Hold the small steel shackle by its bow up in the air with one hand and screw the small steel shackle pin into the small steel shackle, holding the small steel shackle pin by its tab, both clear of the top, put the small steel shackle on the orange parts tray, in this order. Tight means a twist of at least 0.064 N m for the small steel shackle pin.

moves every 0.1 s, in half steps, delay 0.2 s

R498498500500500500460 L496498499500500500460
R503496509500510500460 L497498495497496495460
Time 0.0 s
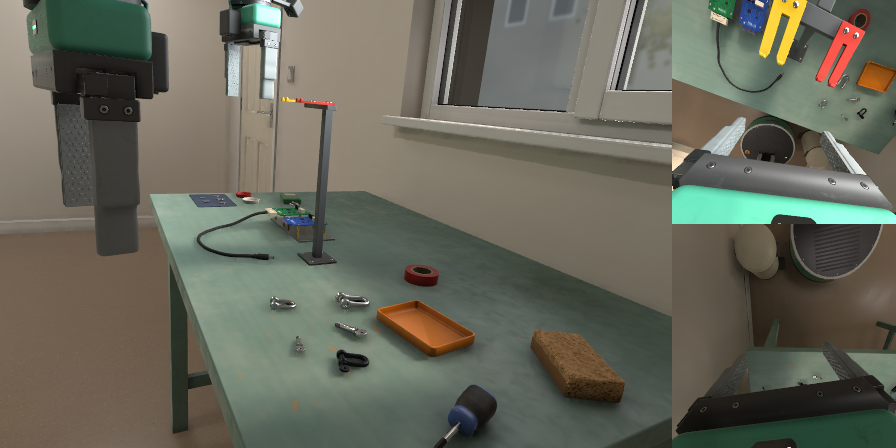C515 R462524319499600500437500578110e434460231 L463501435500600499562499422110e370450450

R509496522500524500460 L496498489494492487460
R523494546500548500460 L497498479486484473460
R537490571500576498460 L499498467478476460460
R547488591500596498476e514596610 L499496457472468449500
R550488598500602500500e522578619 L500494453469466444500
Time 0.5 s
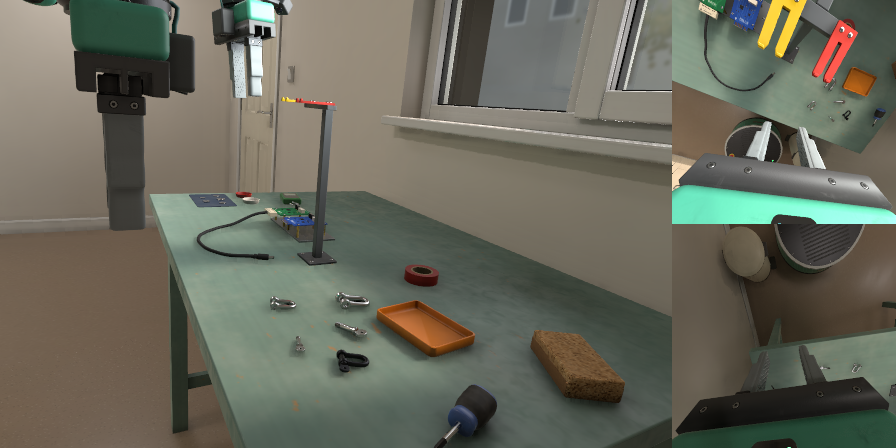C515 R467523328499600500467499594024e436471240 L463500430518598491569481430019e362458455

R552488598500606500500e541538616 L500490453467464442500
R555488596500608498500e553504606 L500488453469464442500
R555488596500608498500e549498606 L498488453469466442500
R554488598500608498500e543496609 L498486453470466440500
R551488594500602498500e535494607 L495486459469466444500
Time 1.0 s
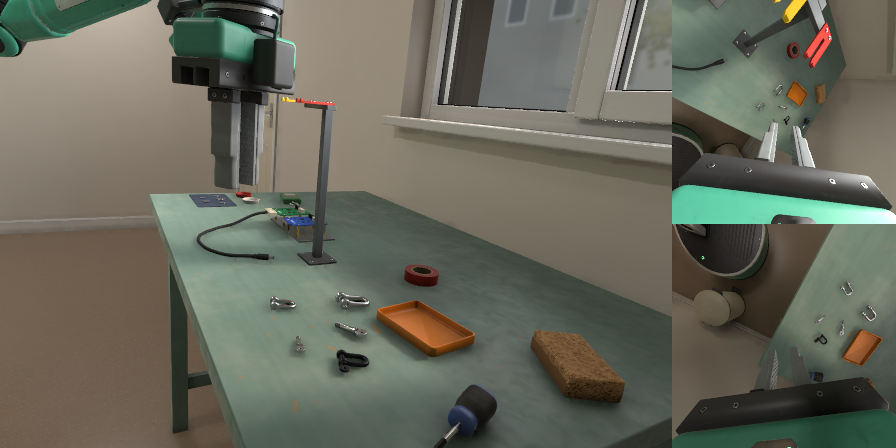C515 R481520354499600500558500581020e446481269 L464498418568571481563431465020e340481457

R546488587500594498500e528488598 L494486463472468449500
R536492565502572498500 L494488473478476460500
R522494538502544498500 L495492481488486474500
R508498515500520498500 L497496491496492487500
R501498504500508498500
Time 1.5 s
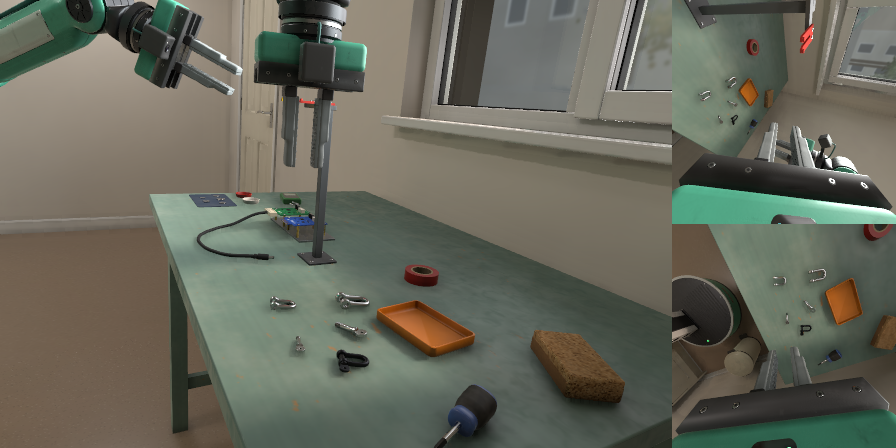C515 R492518374499600500597500523020e452479291 L463495411593536489536407495020e326502440

hold
hold
L496498501
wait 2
R494496499 L494496499
hold
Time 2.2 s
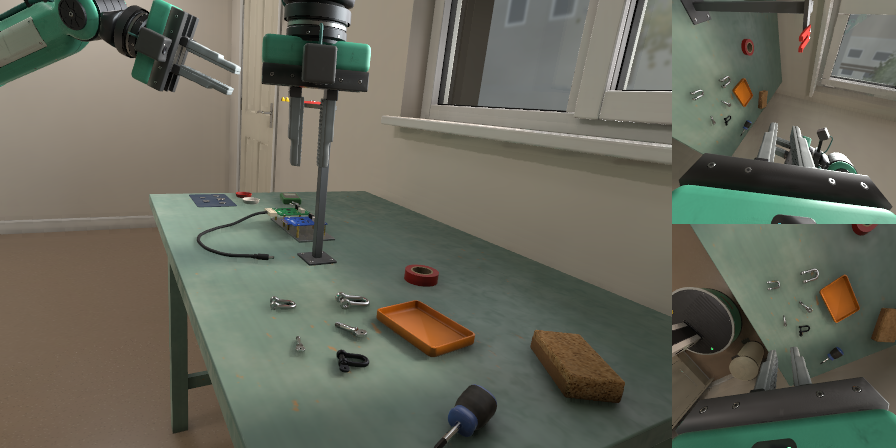C515 R493518374500600500598500519020e452479292 L463495410593534490534406496020e325504438

hold
hold
R496500499 L498500502
R496508499e501510506 L498508502e502510500
R498520500e501522506 L496520499e502522500
R498532502e501534506 L496532499e502534500
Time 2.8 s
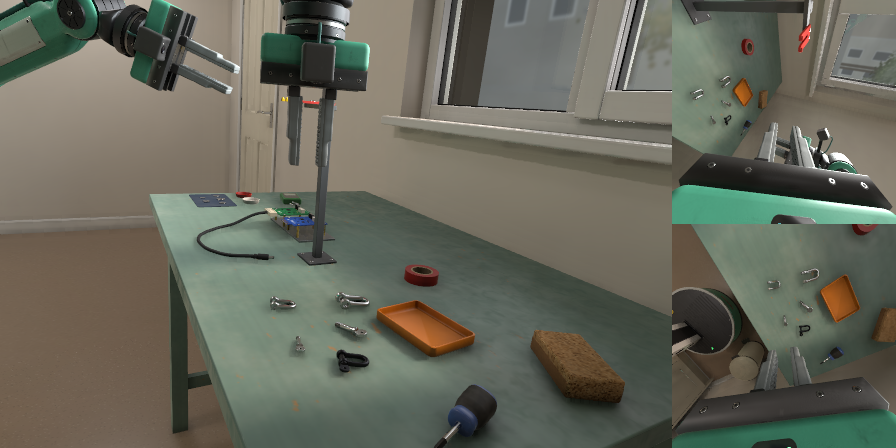C515 R492519374500600500598500519020e451480291 L463495410593535490534406496020e325504438

R498540502e501540506 L498540500e502540500
R496550501e499546506 L498550500e500544500
R496548499e499544506 L496548499e500544500
R496542499e501542504 L496544501e500542500
R498538500e501540506 L496540501e502540502
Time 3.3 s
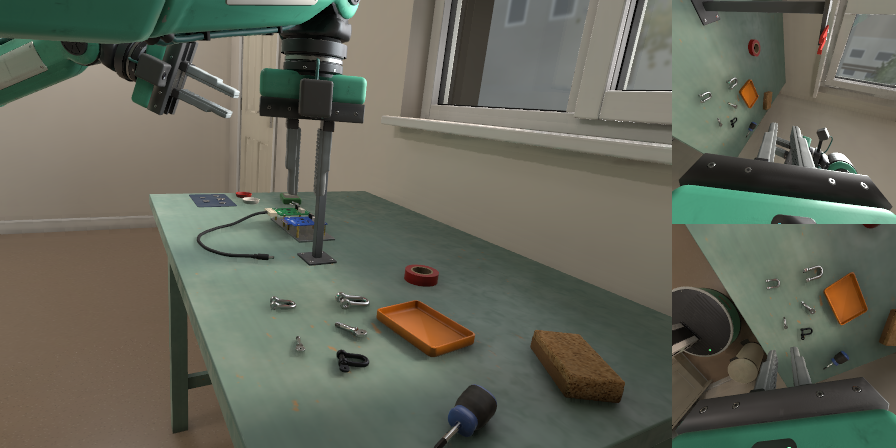C515 R493530374500600500598500519020e451491291 L463506410593535490534406496020e324515437

R498540500e501542506 L496540499e502540502
R496542499e501542506 L498542500e502542500
R496540501e501542506 L498540500e502542500
R498538502e501542506 L498540502e502540502
R498536500e501540506 L496536501e501540504
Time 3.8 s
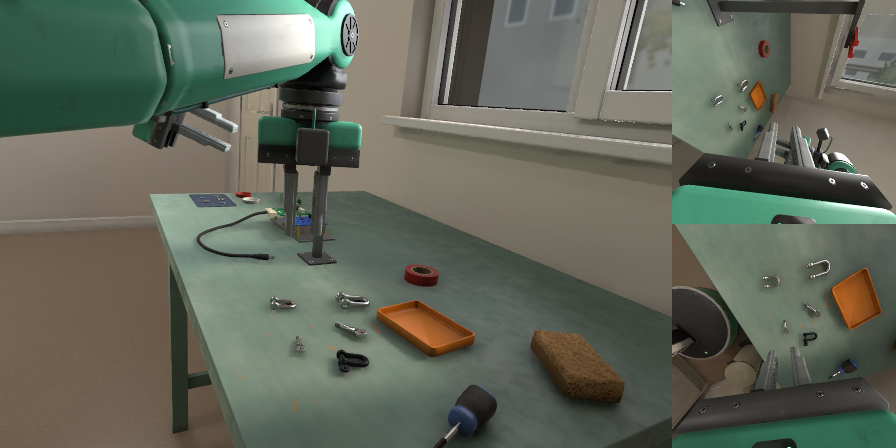C515 R492541374500600500598500519020e451502291 L463518410593534490534406496020e324526437

R496538499e501540504 L496538501e502540502
R496538499e501540504 L496538499e502540502
R498538500e501542506 L498540500e502540502
R498540500e501542506 L498540500e502542502
R498538502e501542506 L498538500e502542500
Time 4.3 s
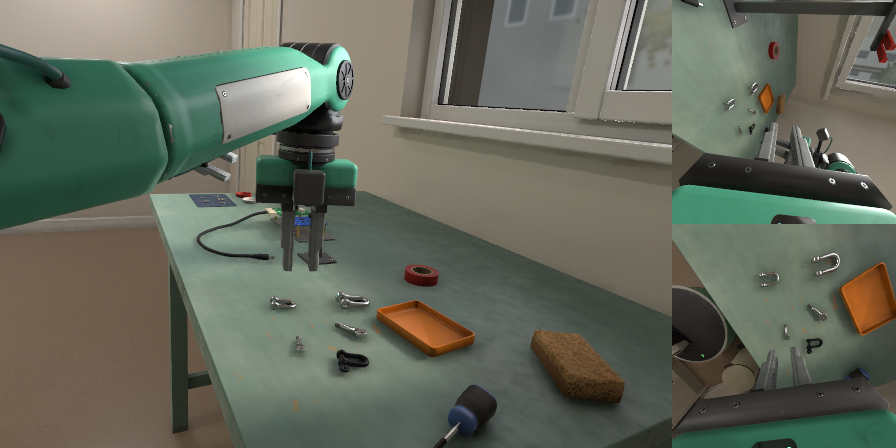C515 R492552374500600500598500519020e451513291 L463528410593534490534406496020e324537437

R498540502e501542506 L498540500e502542500
R498540500e501542506 L496542499e502542502
R496536499e501542504 L496536499e503540505
R496524499e503536505 L498524502e505536505
R498512500e503520507 L498512502e505520505
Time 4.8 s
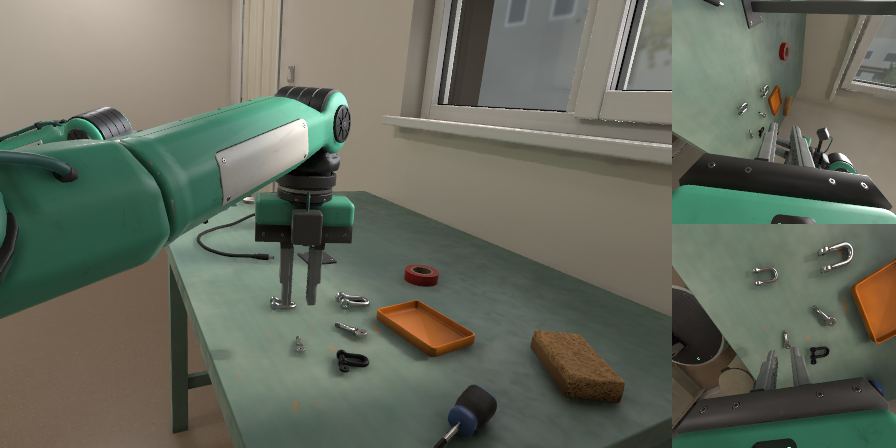C515 R493563374500600500598500519020e451524291 L463540410593535490534406496020e324548437

R498502500
hold
hold
hold
hold
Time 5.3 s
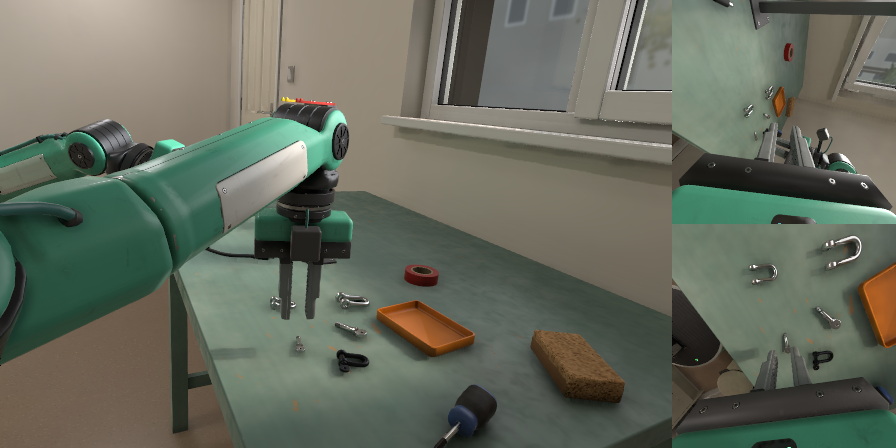C515 R492566374500600500598500519020e451527291 L463542410593534490534406496020e325551438

R499504504 L498498500
R501514508
R502528511500502500500
R503538509
R499540504
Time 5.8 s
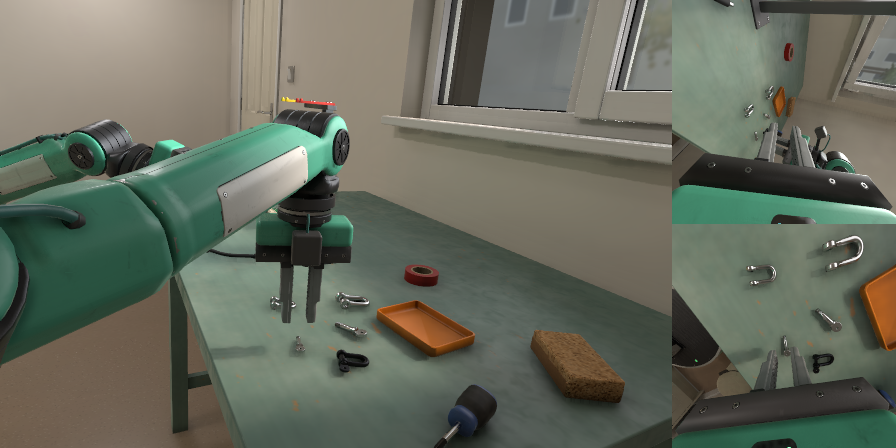C515 R493569375500600500598500519020e451527293 L463542410593535490534406496020e325551438

R498534500
R498520500500500500500
R498508500 L496498499498500498500
hold
R498500500500500500481
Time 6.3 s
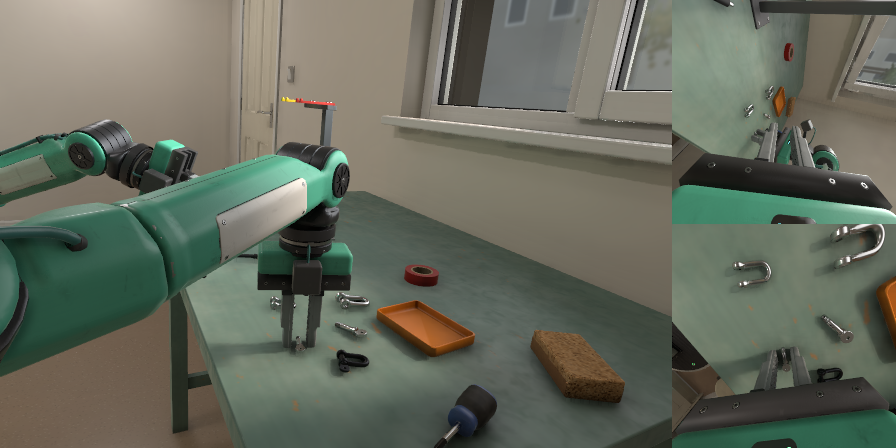C515 R493576376500600500598500518020e450529294 L463542410594534490534406496020e325551437

hold
hold
hold
R496498501
R496488501
R495472503500504500500
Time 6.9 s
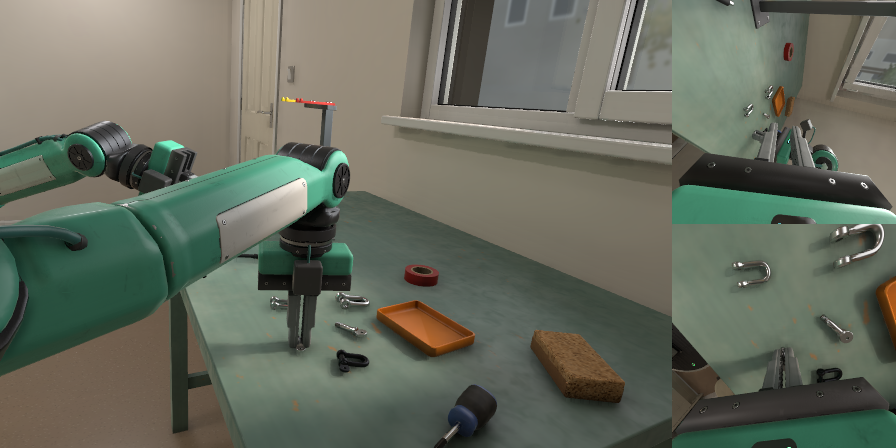C515 R494576376500600500598500518005e450529294 L463542410594534490533406497020e325551437

R494446511500518502500
R488430524499538506500e518476527
R479434543498568510500e524468540
R472448558496590513500e526462549 L498498502
R467458565493604515500e523460555
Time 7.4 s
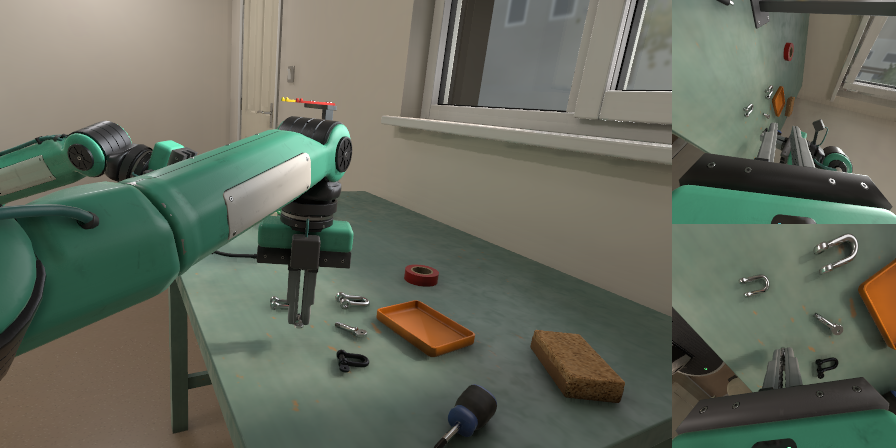C515 R492565379497600500600503499005e453524298 L463542410594534490533406496020e325551437

R467460565491608515500e521460554
R467462565487608516500e517458556
R467464565485606516500e514460559
R462462567483604515500e508466560
R457462562481598515500e507466554
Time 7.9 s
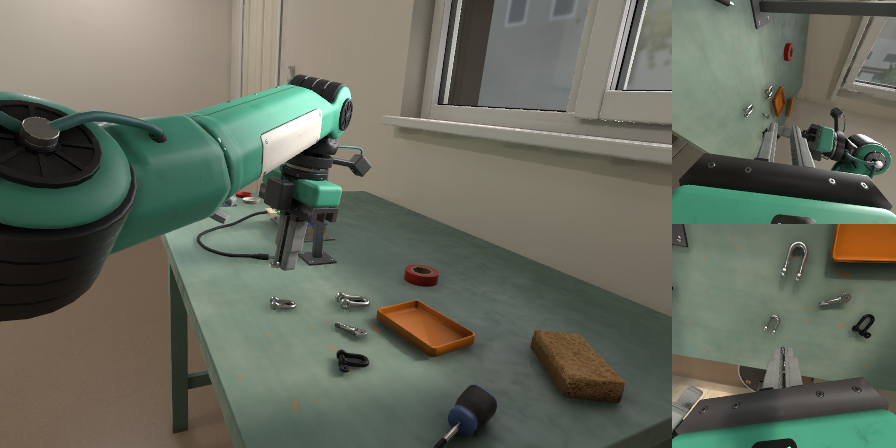C515 R484555396483599501556510418005e458514312 L463542410594534490533406497020e325551437

R453464551484576513500e508464538
R454470533488550508500e505476521
R464480518495526505500
R479490507
hold
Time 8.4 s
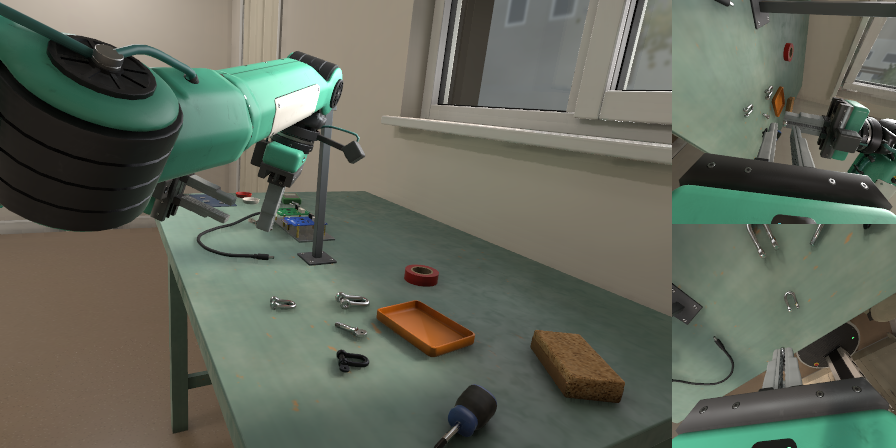C515 R473547409474597502491500400005e460508320 L463542410594534490533406497020e325551437

hold
hold
L503498496
L511498496500502502500
L519500495
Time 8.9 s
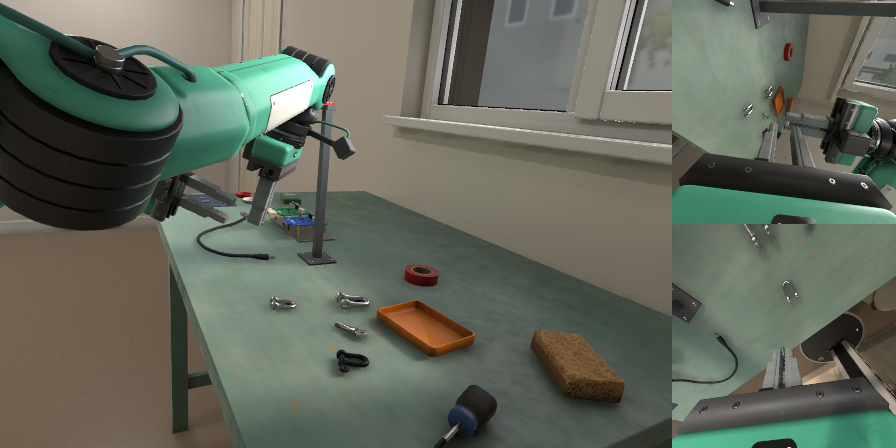C515 R472546410473596502490500401005e460508320 L463542410594534490533406497020e325551437

L525502494500500502500
L521504493
L513502496
R496496499
hold
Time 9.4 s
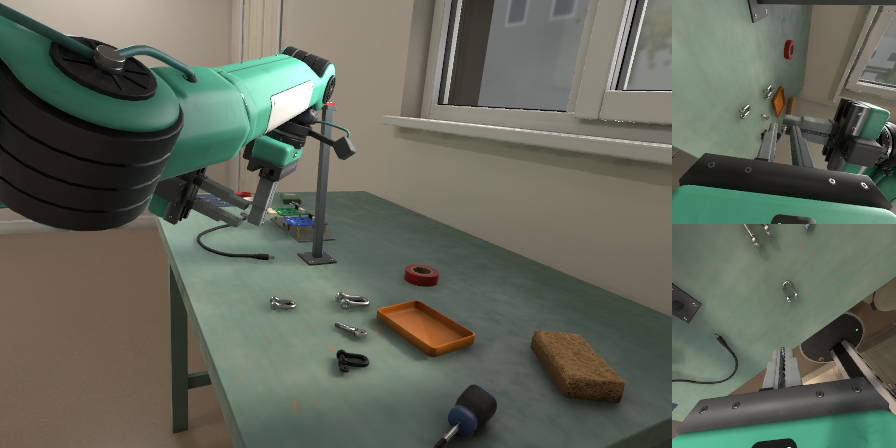C515 R472547410473596502490500401005e460508320 L469543409593535490535406497020e330550436

L498498500500500500480
hold
hold
hold
hold
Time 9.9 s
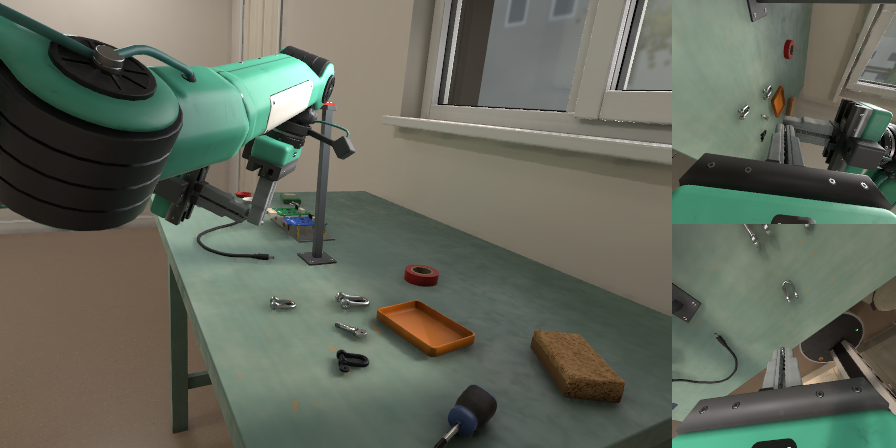C515 R472546409473596502490500401005e460508320 L469543409593535490535406497002e330550436

hold
R498498500500500498532
hold
hold
hold
R504496499 L490494500
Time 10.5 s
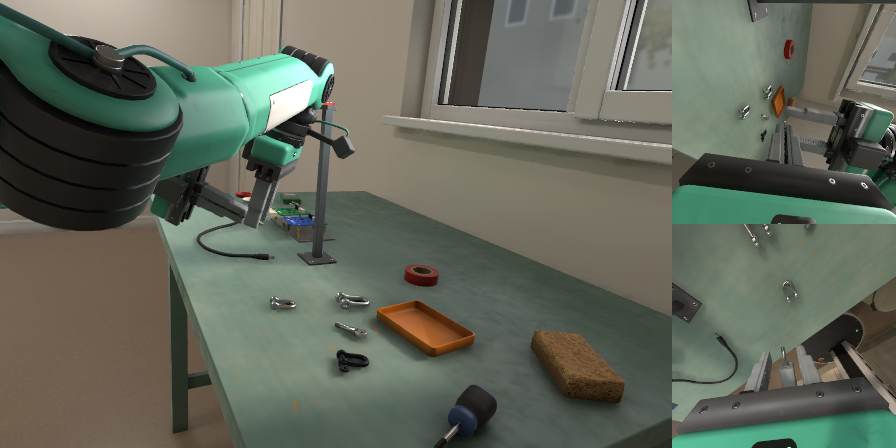C515 R472546410474596503490500401037e460508320 L469543409593535490535406497002e330550436

R515496496 L475488502
R523496496500492500500 L455482505
R527500494500478498500 L432474509
R524508492501454496500 L427472510e449504528
R516516489499426494500 L444478507
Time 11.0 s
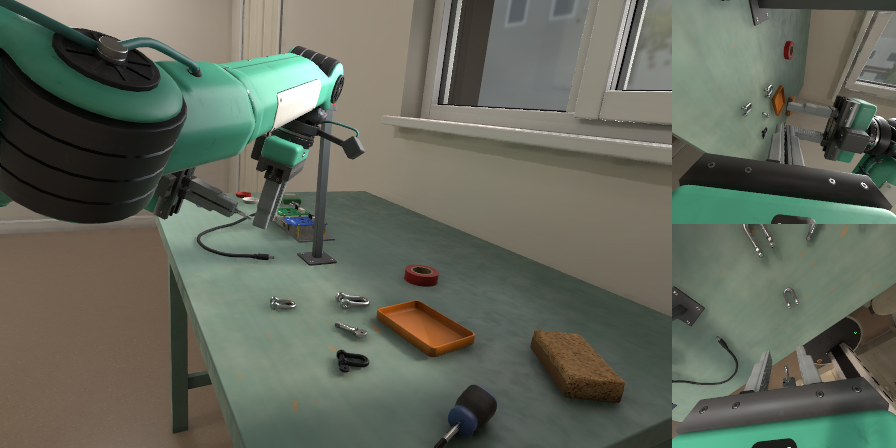C515 R477546409474596501497500400037e460506321 L460540410593535490535406497002e324552438

R512522488501406492500 L467486503
R512524488504396490500
R514524488506390491500
R514524488505390493500 L498498498
R514524490507392495500
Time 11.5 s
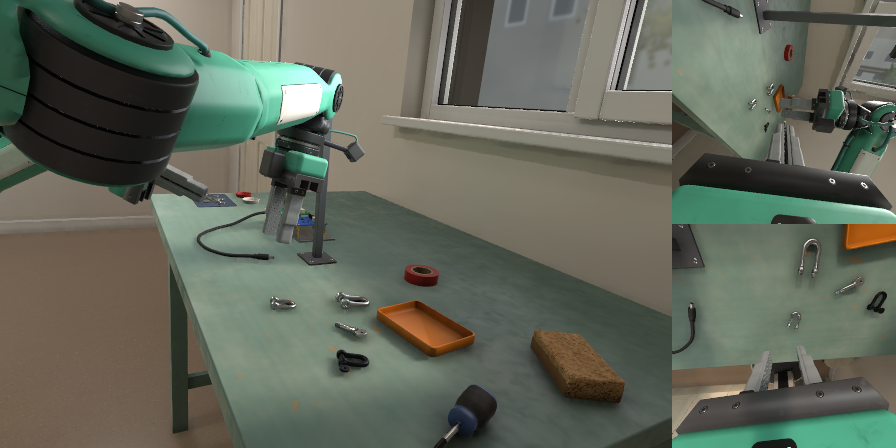C515 R481552406487598485572499431037e461501324 L452537411593535490535406497002e318552441

R512524492509390497500
R511524494508390499500
R511526494508390501500
R511524494508390503500
R511524494508390503500
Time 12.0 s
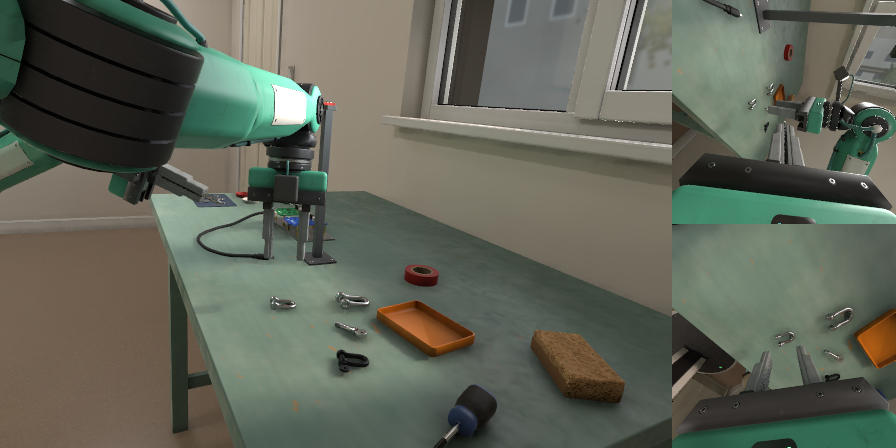C515 R485560404503599488597500523037e464499319 L452537411593535490535406497002e318552441

R509524495507392505500
R507526495505392507500e501506482
R505524495505392509500e500508490
R505524493503396509500
R505518495501412506500
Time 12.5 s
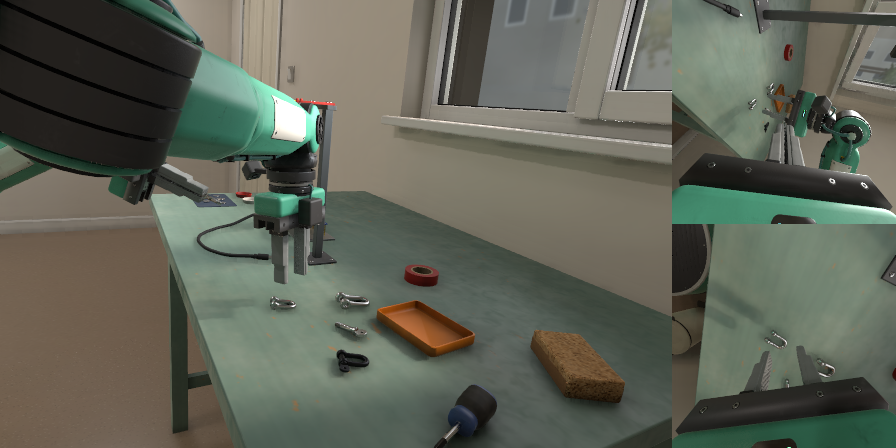C515 R488567403504600498534500594037e465499313 L452537411593535490535406497002e318552441

R503512496499436504500
R500504498500464502500
R498500500500486502500
hold
hold
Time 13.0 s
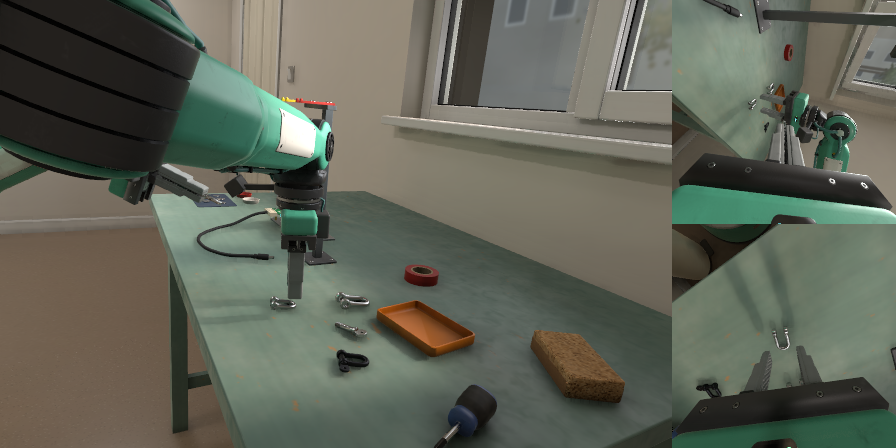C515 R489570402501600500484500599037e465499313 L452537411593535490535406497002e318552441

hold
R496504497500500500500
R496514497500498500500
R498524498
R498528500
R498522500
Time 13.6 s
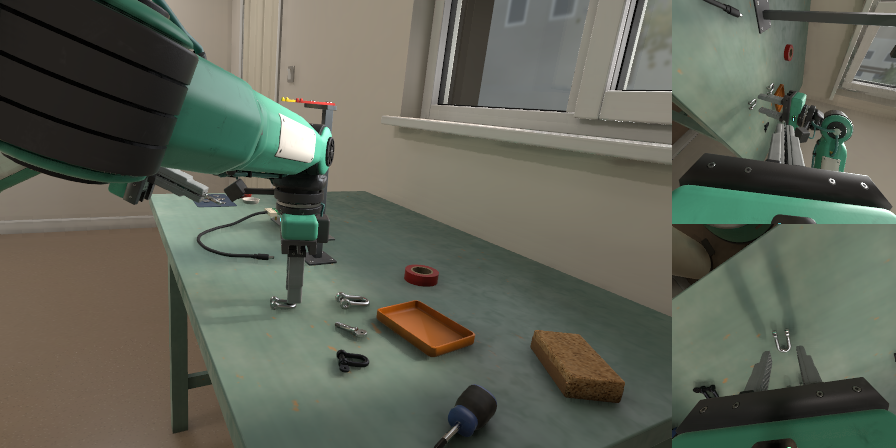C515 R489573402500600500484500599037e464500313 L452537411593535490535406497002e318552441

R498512500
hold
R498500498500500500463
hold
hold
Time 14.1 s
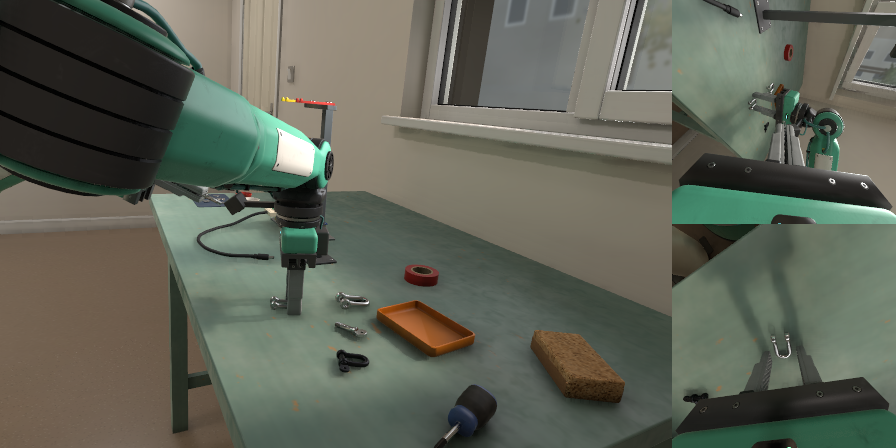C515 R489576402500600500483500599036e464502314 L452537411593535490535406497002e318552441

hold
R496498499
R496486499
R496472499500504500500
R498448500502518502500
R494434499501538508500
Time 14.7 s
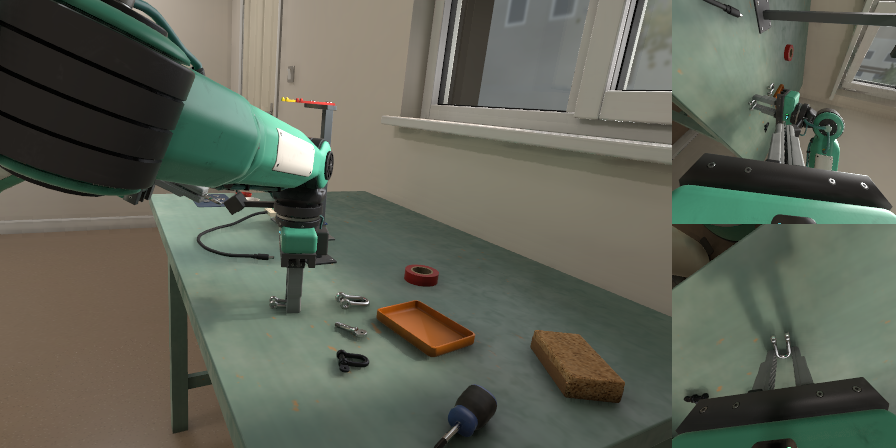C515 R489575402500600500484500599023e464501313 L452537411593535490535406497002e318552441

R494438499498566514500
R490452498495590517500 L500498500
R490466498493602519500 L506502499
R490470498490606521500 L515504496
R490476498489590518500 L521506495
